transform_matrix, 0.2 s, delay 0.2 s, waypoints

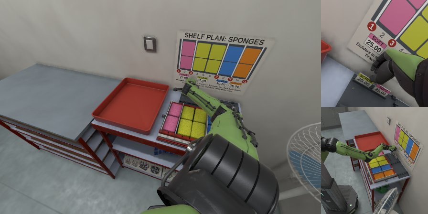R 440 -757 69, 15 -41 -90, 36 -83 43, 13, tips 15 33 124, 24 61 125, 6 61 126, -10 40 66. Base. Head -49 46. Camera 103 -61 641, 46 -52 -72, -75 -66 0
matrix: 0.921 0.359 0.150 0.440 0.389 -0.826 -0.407 -0.757 -0.022 0.434 -0.901 0.069; gripper: 0.013; thumb: 0.015 0.033 0.124; index: 0.024 0.061 0.125; middle: 0.006 0.061 0.126; ring: -0.010 0.040 0.066
base: 0.000 0.000 0.000
head: -0.851 0.798

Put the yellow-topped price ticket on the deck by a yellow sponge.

matrix: 0.923 0.355 0.146 0.440 0.383 -0.824 -0.417 -0.756 -0.027 0.442 -0.897 0.060; thumb: 0.015 0.033 0.125; index: 0.023 0.060 0.125
head: -0.850 0.798
